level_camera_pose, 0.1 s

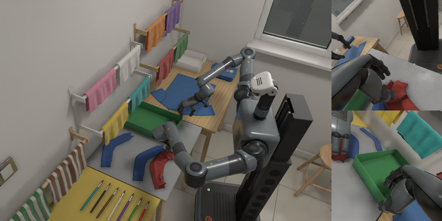R 212 1214 1264, 0 100 0, -100 0 6, 40, tips 17 19 123, 26 75 124, 6 75 124, -15 75 121. L 121 1286 1027, -4 100 -3, -76 -5 -65, 38, tips 17 -21 123, 26 -75 125, 6 -75 124, -15 -75 121. Base. Camera 1346, 5 68 73, 100 -7 0
R553803566500600500400500506040t500500500i500500500m500500500r500500500 L530821507496600497424495435038t500500500i500500500m500500500r500500500 B500500500

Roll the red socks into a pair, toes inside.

Rm500499500 L530821507496600497424495435039t500502500
